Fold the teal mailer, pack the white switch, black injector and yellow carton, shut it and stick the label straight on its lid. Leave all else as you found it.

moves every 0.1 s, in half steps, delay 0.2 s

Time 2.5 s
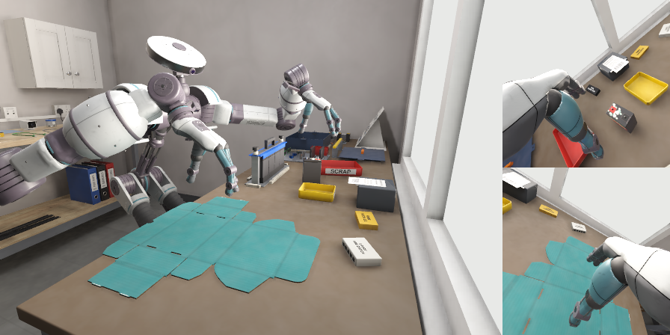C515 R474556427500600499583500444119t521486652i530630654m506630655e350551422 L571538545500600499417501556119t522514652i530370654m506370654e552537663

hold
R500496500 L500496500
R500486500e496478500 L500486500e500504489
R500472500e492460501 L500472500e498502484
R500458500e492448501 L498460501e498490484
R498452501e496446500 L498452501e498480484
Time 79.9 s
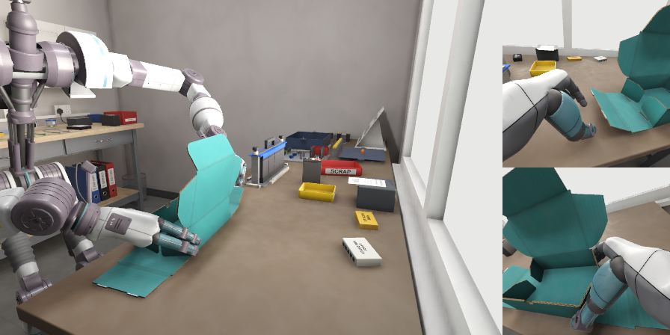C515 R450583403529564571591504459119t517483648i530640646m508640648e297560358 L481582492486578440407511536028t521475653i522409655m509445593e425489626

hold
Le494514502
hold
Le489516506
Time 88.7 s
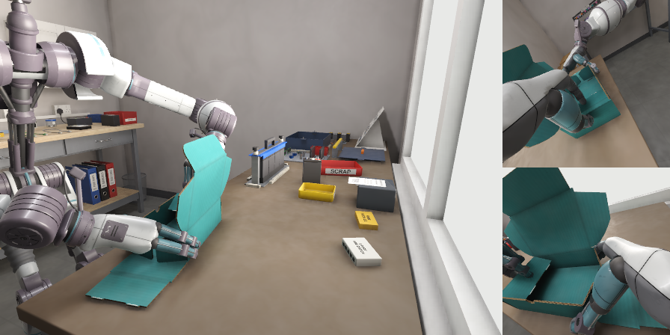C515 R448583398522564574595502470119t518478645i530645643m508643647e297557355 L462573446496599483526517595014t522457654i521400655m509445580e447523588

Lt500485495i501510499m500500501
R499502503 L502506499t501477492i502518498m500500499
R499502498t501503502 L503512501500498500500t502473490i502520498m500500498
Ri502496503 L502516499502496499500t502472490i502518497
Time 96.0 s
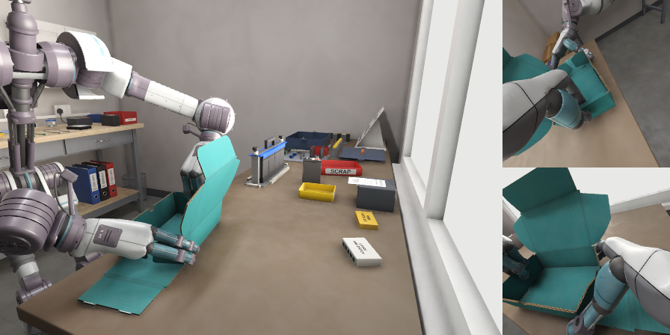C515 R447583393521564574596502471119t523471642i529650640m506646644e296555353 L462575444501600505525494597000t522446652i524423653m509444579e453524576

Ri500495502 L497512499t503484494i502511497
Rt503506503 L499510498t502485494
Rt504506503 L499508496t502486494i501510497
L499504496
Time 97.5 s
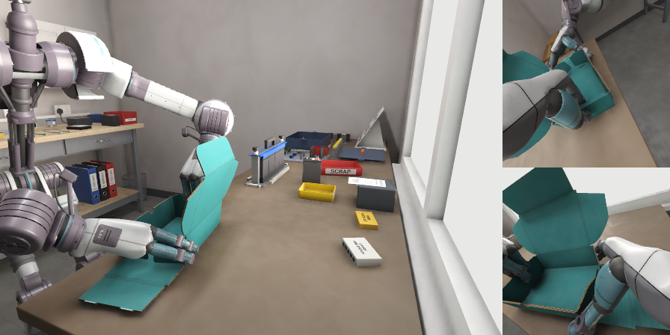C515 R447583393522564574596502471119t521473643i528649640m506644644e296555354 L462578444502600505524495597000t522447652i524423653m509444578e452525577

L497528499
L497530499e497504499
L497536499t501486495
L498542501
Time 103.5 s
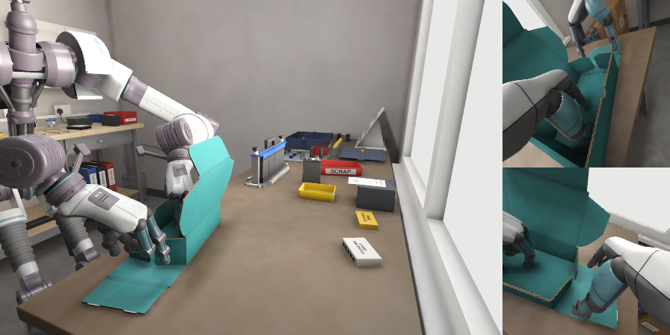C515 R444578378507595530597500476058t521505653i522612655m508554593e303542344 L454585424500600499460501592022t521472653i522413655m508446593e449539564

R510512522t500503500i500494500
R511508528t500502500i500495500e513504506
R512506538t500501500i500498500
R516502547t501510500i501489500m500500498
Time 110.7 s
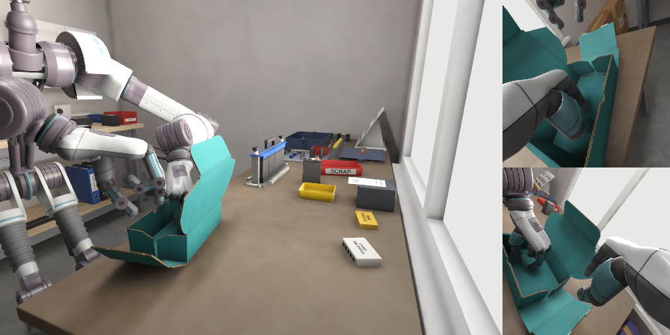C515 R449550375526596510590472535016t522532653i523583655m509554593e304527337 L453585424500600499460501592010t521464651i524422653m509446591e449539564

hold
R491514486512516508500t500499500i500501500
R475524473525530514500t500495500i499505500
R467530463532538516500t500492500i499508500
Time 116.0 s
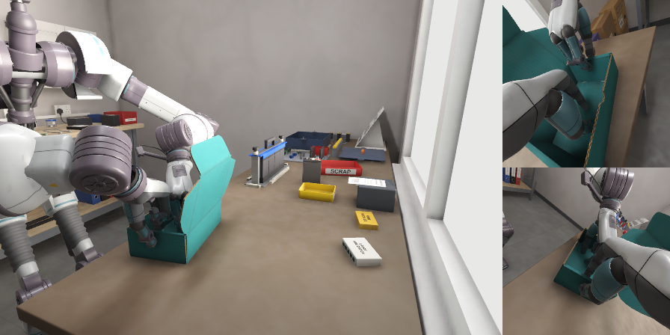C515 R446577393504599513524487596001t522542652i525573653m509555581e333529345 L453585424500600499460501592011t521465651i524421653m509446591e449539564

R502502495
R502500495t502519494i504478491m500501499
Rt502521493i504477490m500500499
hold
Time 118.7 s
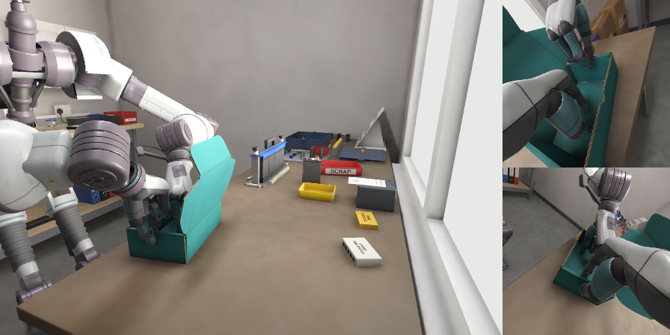C515 R446575393504599513525487596001t521541653i530569653m509556579e333528345 L453585424500600499461501592011t521465651i524421653m509446591e449539564

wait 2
Rt505514496i499486494
Rt501501500i500499500
Rt500499500i500501500
hold
Rt500500499i500500499
Ri500500499
Rt500497500i500503500
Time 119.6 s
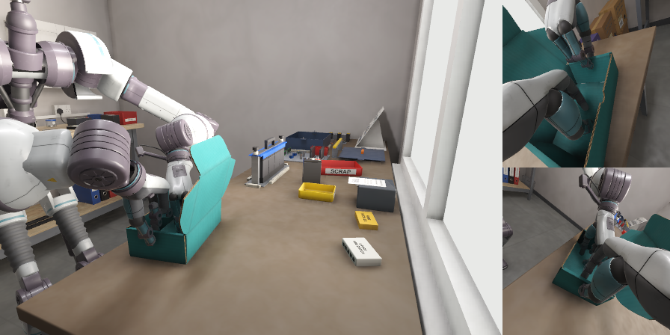C515 R446575393504599513525487596004t521539653i530571653m509556579e333528345 L453585424500600499461501592011t521465651i524421653m509446591e449539564

Rt500494500i499509502m500499506
Rt500494500i496512502m500500507
Rt500497500i493511501m500500507
R503508497i493508500m500500507
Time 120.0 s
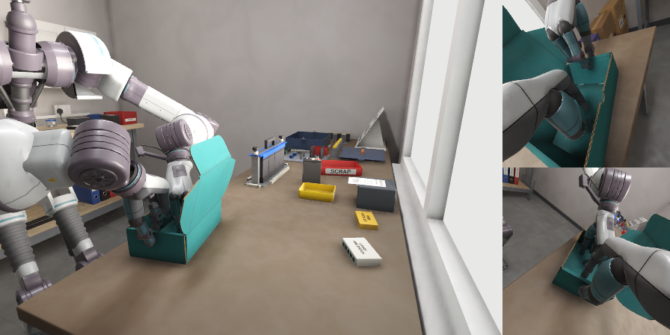C515 R446575393504599513525487596009t521536653i529576654m509555580e333528345 L453585424500600499461501592011t521465651i524421653m509446591e449539564

R504516499496500501500t500501500i494505500m500499506
R506522498493500503500i495502500m500499505
R506526498493500503500i497499500m499500503
R503524497i497497500
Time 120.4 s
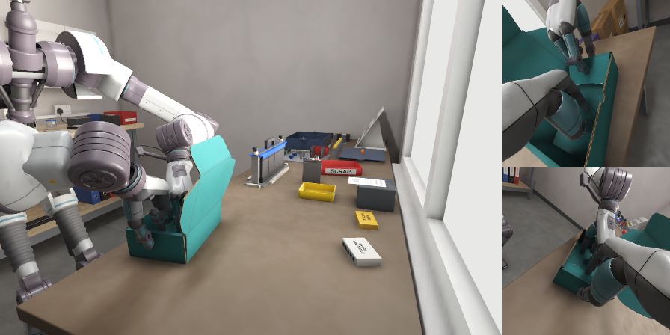C515 R446576393503599511525488596018t521533653i522590655m509554591e334529345 L453585424500600499461501592011t521465651i524421653m509446591e449539564

Ri497496500
Ri498495499
Ri499496499
Rt500503500i500496499
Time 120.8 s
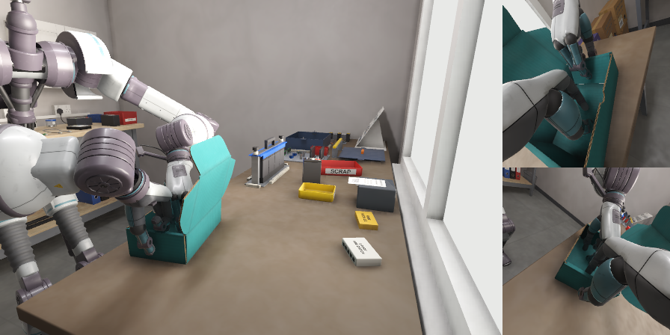C515 R447579393502600509525491596018t521534653i522590656m508554592e334529346 L453585424500600499461501592011t521465651i524421653m509446591e449539564

hold
Rt500503500
Rt500503500
Rt500503500
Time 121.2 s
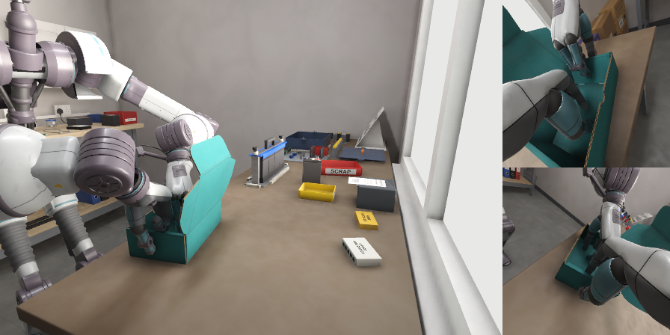C515 R447579393503600509525491596015t521536653i522588655m508554592e334529346 L453585424500600499461501592011t521465651i524421653m509446591e449539564

Rt500503500
Rt500503500
Rt500503500
Rt500503500
Rt500504499i501491499m500500499
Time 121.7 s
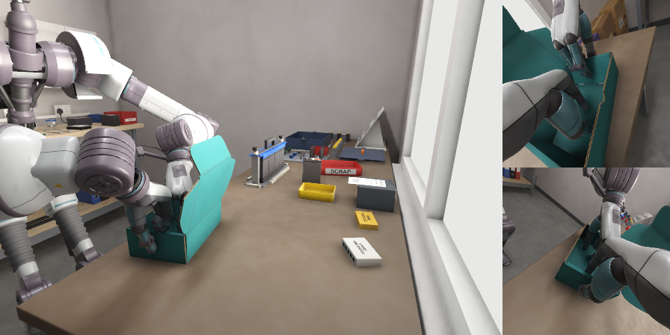C515 R447579393502600509525491596011t522540653i522588655m508554592e334529346 L453585424500600499461501592011t521465651i524421653m509446591e449539564

Rm500500498
Rt500504498i501491498m500500497
Rt501506498i501493498
Rt501507498i501493498m500500497
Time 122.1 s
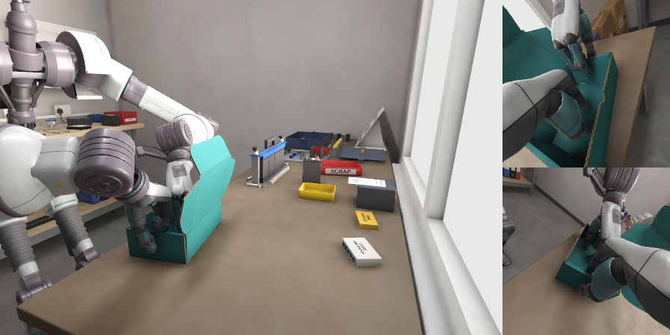C515 R447579393502600508525491596007t521542653i523583655m508554590e334529346 L453585424500600499461501592011t521465651i524421653m509446591e449539564

Rt501508498
Rt501509498i501494499
R504498499t501509498i501494499m500500498
R503496497503500501500t501510497i501493499
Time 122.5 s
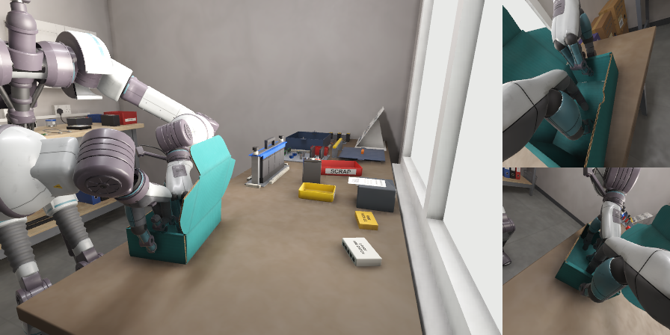C515 R447580392502600508525491596004t522543652i523581654m508554588e334529346 L453585424500600499461501592011t521465651i524421653m509446591e449539564

R503492497504500500500t501511497i501492499
R501492497506500498500t501512496i501491498m500500499
R502490499t501513496i501490497
R502492499504500499500t502515496i502490497m500500499
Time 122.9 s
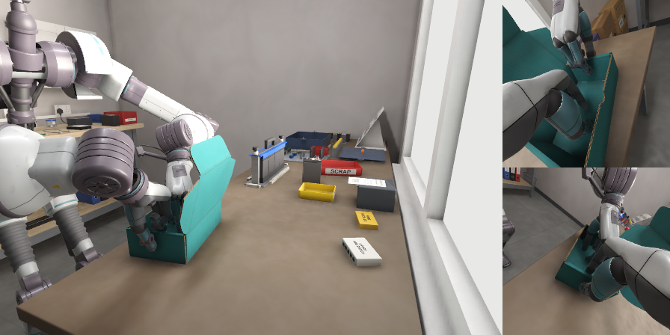C515 R447578392502599510525489596002t522544652i524579654m508554586e334529346 L453585424500600499461501592011t521465651i524421653m509446591e449539564

R504492499t502515495i501489497m500500499
Rt502517494i501490497m500500498
Rt503518494i502488497
Ri502487496
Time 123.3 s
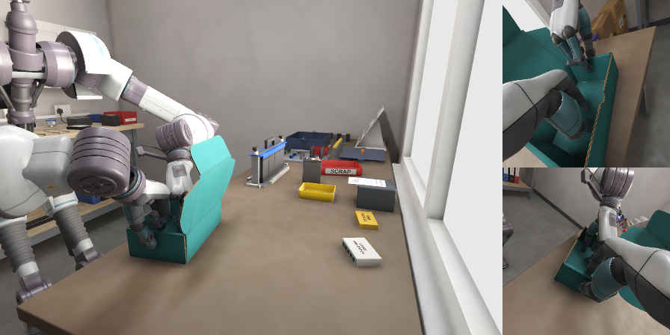C515 R446577392504599512525487596000t522545652i524577654m508554584e333530345 L453585424500600499461501592011t521465651i524421653m509446591e449539564

Rt503519493i502486496
Rt503521492i502485495m500501499
Rt503522492i502484495 L500526504
R506502500t503523492i503483495m500500498 L500508504t501507502i499490502m500500501
R508504499 L501488504501496502500t501509502i499489502
R506506498t503524491i503481494 L504484494494480507500t500508501i498489501m500500502
Rt504524490i503479492m500501499 L505488485485458512500i499495500
L502498482482446515500
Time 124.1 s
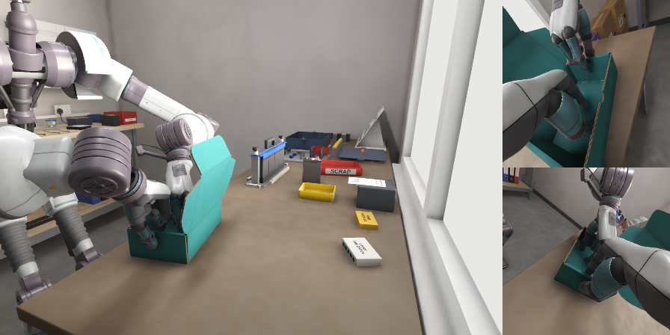C515 R447577392504599513525487596000t522547653i524577654m508555582e333530346 L453584425500600499460500592020t521471653i523414654m509446592e449539564

Rt504525490i504477492 L503500480480444516500
Rt505526489m500500499 L505500479479444517500e467550487
Rt505527488i504476491 L503502480479442517500e464552484
L501502480480442516500
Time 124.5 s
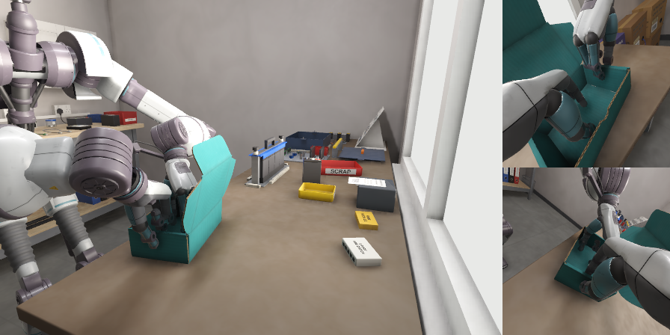C515 R447577392504599513525487596000t522547652i524577654m508556581e334530346 L454582421491599486432504573027t521475653i522409654m509446593e444547563

L499502479479444517500
L498504473472454517500
R500504500 L495506463463466516500
Ri504475490m500500499 L491510454456482514500e446550503
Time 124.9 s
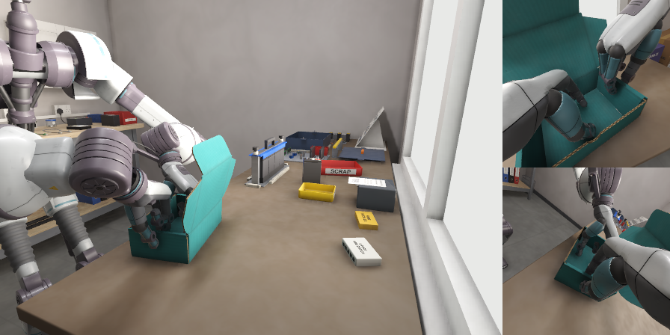C515 R447577392504599513525487596000t522548652i523578654m508556580e333530346 L454582415488593465407501536027t521475653i522409654m509446593e433561558

L489514449452492514500e445544512
L489512455463498510500
L490506463480500503500
L492502467
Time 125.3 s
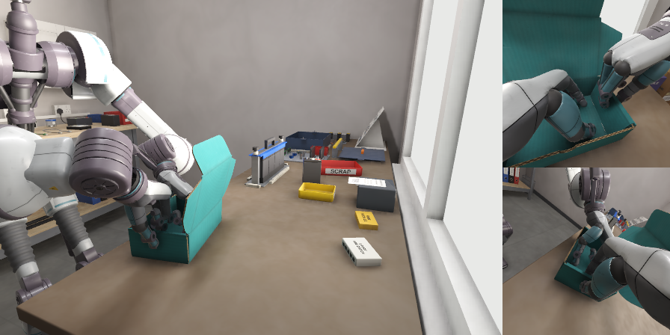C515 R447577392504599513525487596000t522547652i524577654m508556579e334530346 L452584405483576438403499525027t521475653i522409654m509446593e423570558

L492502469
Ri504477492 L491502465
L490502463t501500500
Rt505529487i503482493 L493502475
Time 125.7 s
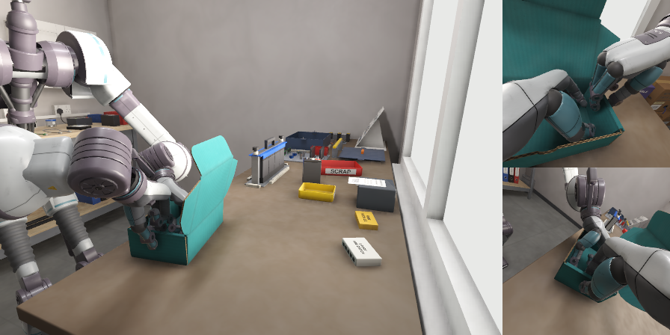C515 R447577391504599512525487596000t523546652i524574653m508555579e333529346 L451584399483573434403500525027t520475653i522410654m509446593e422572553

Rt504527489i503483494
Lt503500501i500499501
Lt504500501
hold
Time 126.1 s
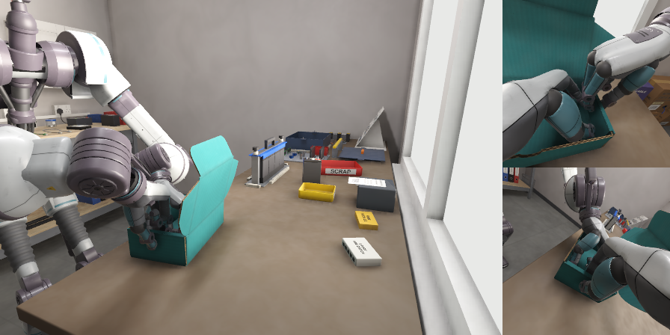C515 R447577390504599512526488596000t523547652i525571652m508555579e333529345 L450584396483573434403500525027t519475653i522410654m509446593e421573551

hold
R503508503499502503500 L502502495498504501500t505500500
R504514499496504501500t504525490i502488495 L508502499498506501500
R504522499t503522491i501490496 L510502509t505500500
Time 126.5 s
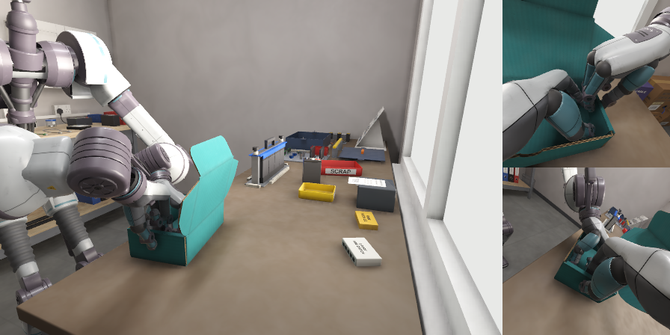C515 R447577391503599512526488596000t523547652i525571653m508555579e333529346 L450584396483573434403500525026t519475653i522410655m509446593e421573551

R502532499t503519493i501490497 L510500520502502499500t504500500i500498500e513486523
R501540502501502502500t503516494 L511498534510502498500t502500500i500500499
R501544504t500512496i503485495 L518496547521500494500t498500500
R501540504i503485495 L519490555537500490500t497500500
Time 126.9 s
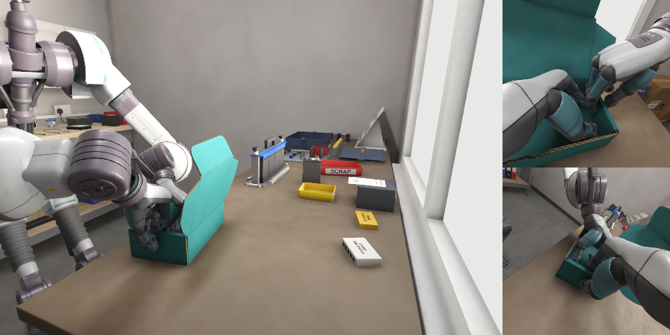C515 R448580390503599510527489596000t524552651i524575654m508555579e333529346 L451584398481574435404500528027t524475653i522409655m509446593e423571553

R501548502e500510506 L517488556550502485500t497498500i500501500
R500546500t500512496i502488496e501508504 L516488547549514483500
L513496540543526484500t500493499i500506500m500500498
Ri501489496 L510502533532540484500t500499500i500501500m499500500e550442520
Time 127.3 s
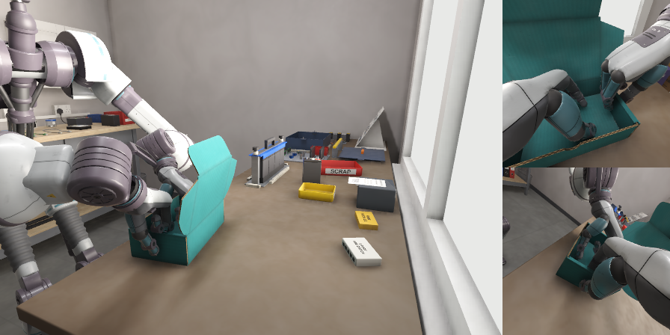C515 R448581390505599511528488595000t524549652i525573653m509556576e333530346 L454582410488589456404501529026t522474653i522409654m509446593e431564555

L507498525522552485500t500496500i500503500m500500499
L507500523518558487500t500502500i500499500m500500501
L504502522518558487500
L501502521518558487500
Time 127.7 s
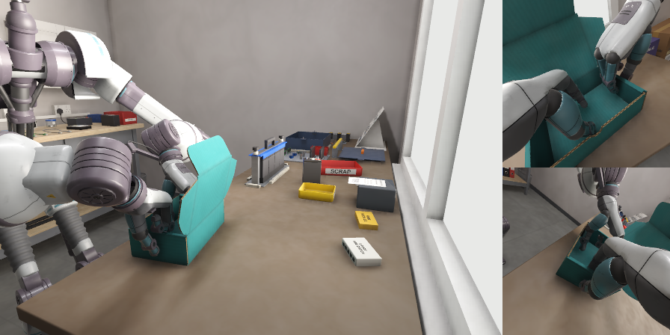C515 R448581390505599511528488595000t523549652i524573653m509556576e333530346 L455582419491598481420505560020t522470653i522413654m509446592e442550560

L501504521517556487500
L503510518515554490500
L502516516515550490500e524458512
L504530509509532495500e514476508
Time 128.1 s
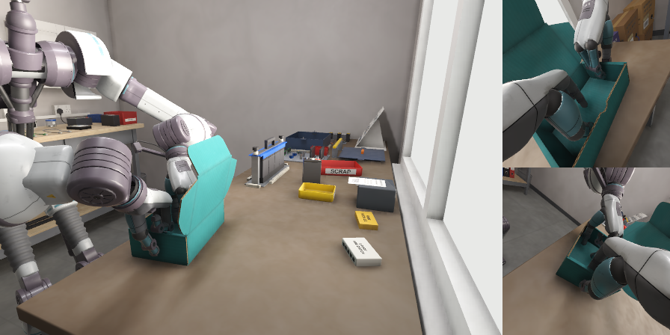C515 R448581390505599511528488595000t523549652i524573653m509556576e333530346 L455582424497600495450503586023t521472653i522412654m509446593e448541564

L504538505504514499500
L504532500
Lt500498500i500501500
Lt500493499i501506499m500500497
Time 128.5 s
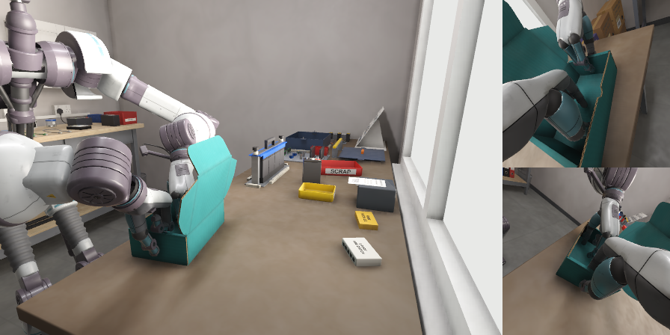C515 R448581390505599511528488595000t523549652i524573653m509556576e333530346 L455585426501600499463501593023t522472653i522411654m509446593e449537566

Lt500488498i501511498m500501496
R500540500t500510497i501492498m500500502 Lt501485498i502514498
R501524502501498504500t500503499i500497499m500500501 Lt501486498m500500496
R501506502503498503500t500499500i500501500 Lt500494499m500500496
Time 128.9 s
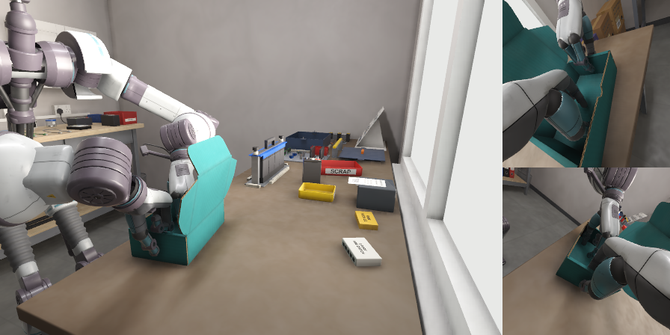C515 R448581390505599511528488595000t523549652i524573653m509556576e333530346 L455585426501600499463501593017t522467652i522412654m509446590e449537566

R501492504 Lt499503500i501507499m500500496
R501478504499500503500i500501500 L498528507t499507501i500503500m500500496
R503464503493500503500t501500500i500501500 Lt499508502i500500501m500500496
R503456503488500502500t500498499i499503500 Lt499508502i499499501m500499497
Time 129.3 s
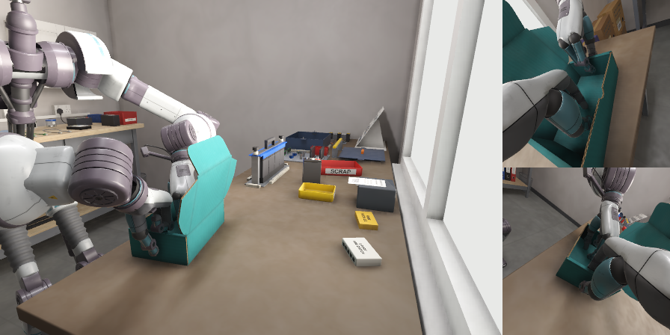C515 R448580391503599512527488595000t523546653i524574653m509556577e334530346 L456585425501600497463503593007t522460651i523417653m509446584e449538566

R504448505484500504500t500490500i499509501m500499505 Lt500508502i500498501m500499500
R503442501486504508500t499492500i499504501m500499507e516452485 Lt500508502m500499502
R497452486497522514500t499491501i499506501m500499507 Li500498501m500500504
R490472467510540522500t499492501i499508501 Lt499508502m500500504
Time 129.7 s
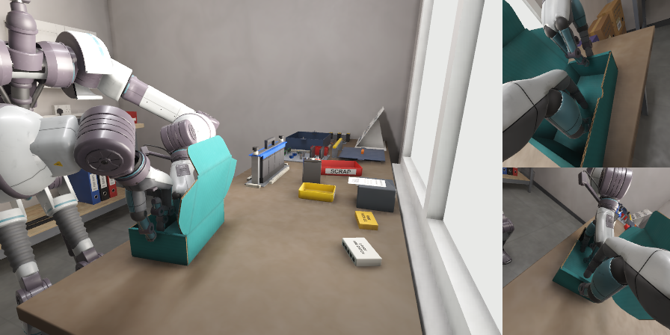C515 R448569391501600502528498596009t523538652i523581654m509555581e336523344 L455585425501600497463503593011t522463652i523415654m509445583e449537566

R484488459520552525500t499490500i499511500m500500503 Lm500500504
R486488456520554525500t499493500i499507500m500500503 Li499498500m500500504
R486490456520554525500m500500507 Lt499507501
R486488458520554525500i500499500e450494480 Lm500500502
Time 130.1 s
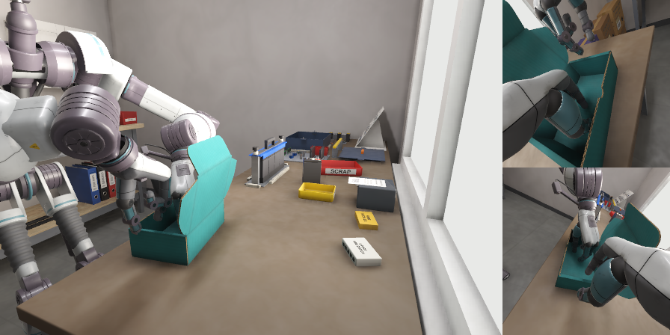C515 R445564386489599512554496584023t522529653i522590654m509555585e332521341 L455585425501600498463502593013t522464652i523415654m509446587e449537566

R489490459519554523500m500500503e450492480
R493490460519554523500i500498500m500500502e453492484 Lm500500501
R505492457523554517500e457500488 Lm500500501
R519492454526554512500e458504490
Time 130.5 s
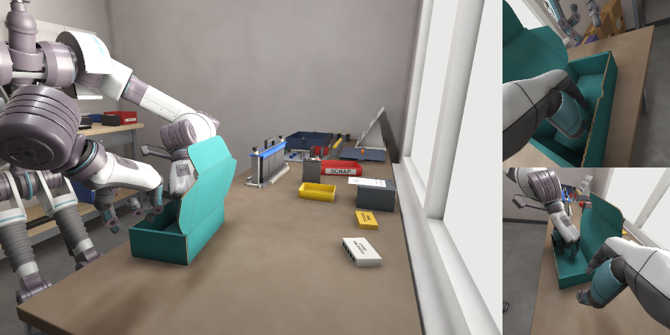C515 R441560378481592534585498553025t521527653i522590654m509555592e320519337 L455585425501600498463502593013t522464652i523415654m509446590e449537566

R532494454528554506500 Lm500500501
R543496456529556504500 Lt500507501
R549494456529556502500
R549498456529556502500
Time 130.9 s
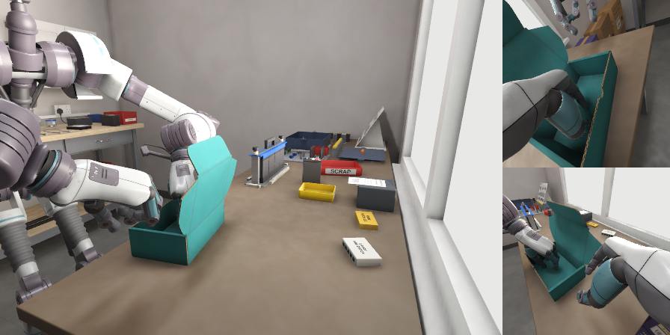C515 R447557369493582556599497516025t521527653i522590654m509554593e314521335 L455585425501600498463502593013t522464652i523415654m509446591e449537566

R551498459530554501500e481510501
R555504464529550502500
R577514471525534499500
R595526481524514495500
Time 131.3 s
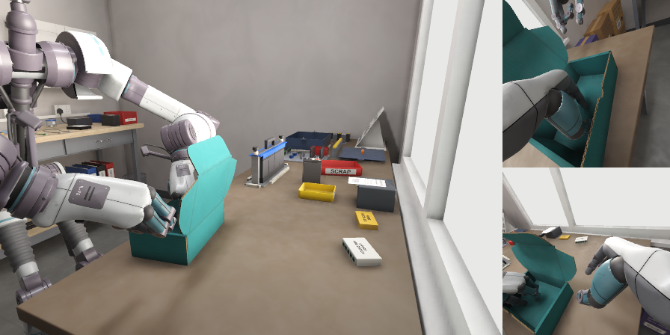C515 R456556362513570570598499483025t521527653i522590654m509554593e311523336 L455585425501600498463502593014t522465651i523415653m509446591e449537566

R602530504519504495500
R590528528515500494500
R561516554507500497500e551516528
R529508566e516504509 Lt500504501i500499501
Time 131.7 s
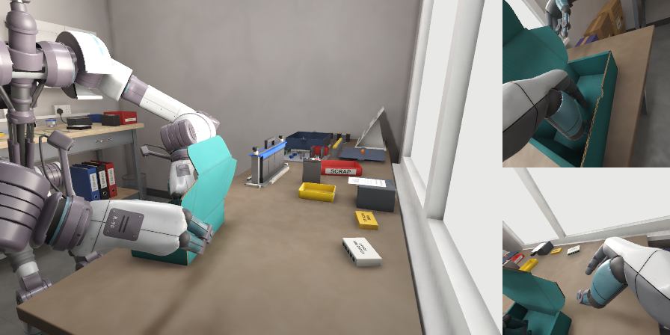C515 R476559361522557579596501473025t521527653i522590654m509554593e327531344 L455585425501600498464502593016t522467652i523415653m509446591e449537566

R489494551e477496490 Lt500502501i500500501m500500499
R457490529e447498479 Lm500500497
R439486514e430494473
R435486520e431492475 Lt500503501m500500498
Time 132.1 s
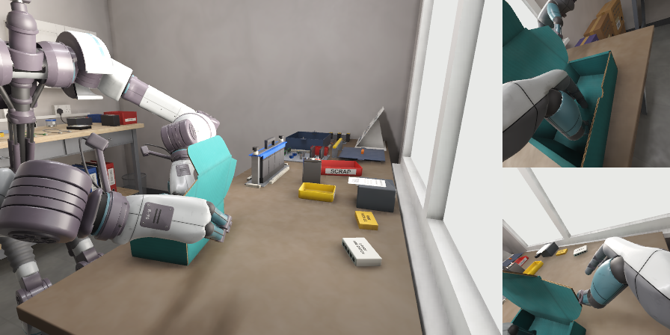C515 R476558371523556579596500472024t521527653i522590654m509554593e325531343 L455585425501600498464502593016t522467652i523415654m509446590e449537566

R439486532t501499500e434490478 Li500499501
R447486541e444488483 Lt500503501
R468492551t501496501e466492489 Li500498501m500500501
R492496552t501499501e492496497 Lt500504501m500500502
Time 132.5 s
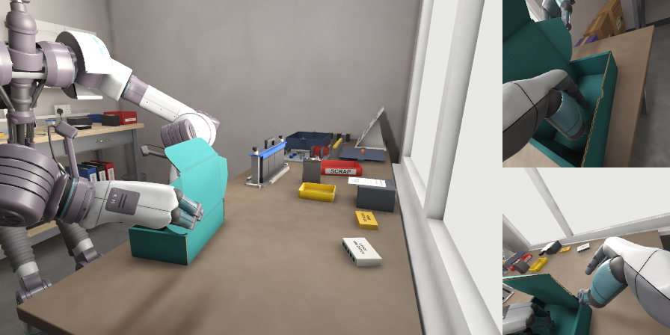C515 R463555377523557579596500472022t520530653i522590654m509554593e312529339 L455585425501600498464502593016t521467652i523415654m509446588e449537566

R516504554t502498501e517502504
R531508553t503506499i501494499m500500499e531506509 Lm500500502
R540512545t502517496i502483497m500500496e539508513
R543516535t503520495i503480496e542510514
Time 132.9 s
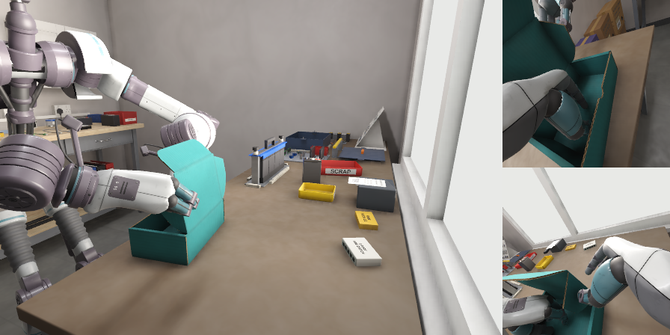C515 R463554388522556580596500473021t520530653i522588654m509554592e313528339 L455585425501600498463502593016t521467652i523415654m509446590e449537566

R545518522t502516496i502485496m500500496e541510517
R542518516t501507499i501495499m500500496e538510516 Li499497500
R530514506t500507499i500495499m500500496e523506510 Lm500500501
Rt500508498i501494499m500500496
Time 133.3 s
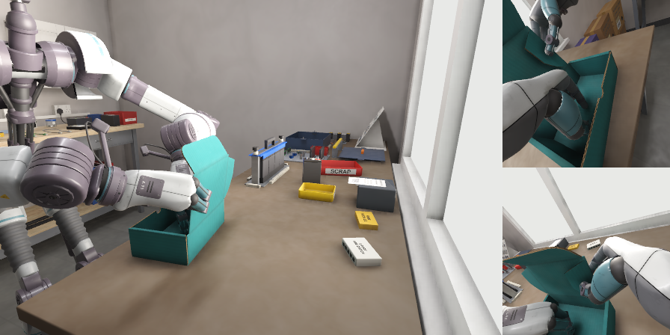C515 R471557393522556580596500473000t523546649i525571651m509555587e321530342 L455585425501600498463502593016t521467652i523415654m509446590e449537566

Rt500511497i501491498 L500530504
Rt501513496i502490497
Rt501514496i502488496m500500499
R506506500t501515495i502486495
Rt501516495i503485495
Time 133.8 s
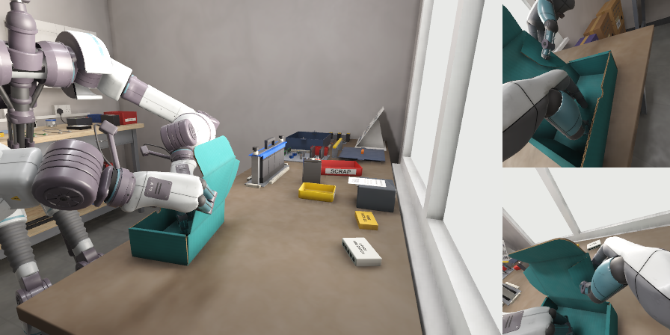C515 R472557393522556580596500473000t523547650i525570652m509555583e322530342 L455585425501600499463501593016t521467652i523414654m509446591e449537566

Rt501517494i503484494m500500499
R504504499t501519493i503483493
Rt501520493i503481493m500501499
Rt501521492i503480492m500501499
hold
Rt502523491i504478491m500500499
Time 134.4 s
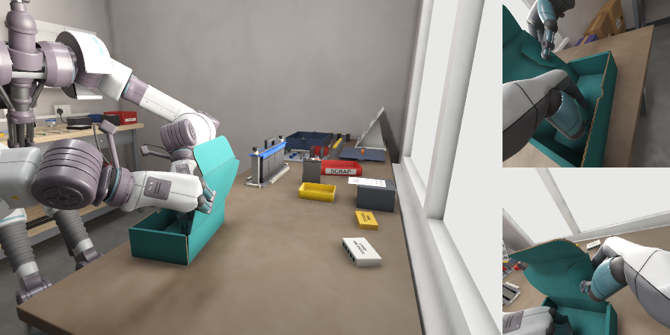C515 R472557393522556580596501473000t523548651i525570653m509555581e322530342 L455585425501600499463501593016t521467652i523414654m509446591e449537566

Ri504479491
Rt500511496i500490496
Rt498500500i496500500m500500501
Ri499501500
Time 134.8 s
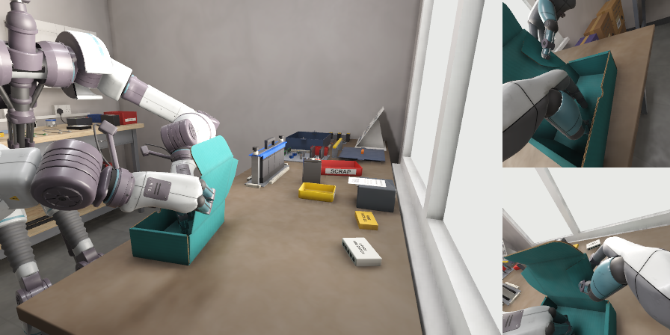C515 R472557393522556580596501473000t524547651i527570653m509555581e322530342 L455585426501600499463501593016t522467652i523414654m509446591e449537566

Rt500499500i499501500
Ri499501499
Rt500499499i499502499
hold
Rt499500499i500501500
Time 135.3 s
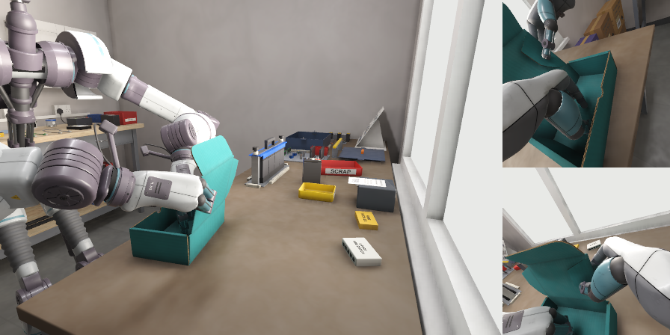C515 R472557393522556580596500473000t523545652i525572653m509555582e322530342 L455585426501600499463501593016t522466652i523414654m509446591e449537566

R502502493t499498500i499502501
R496498484t499498500i500501501
R490496474
R482496464
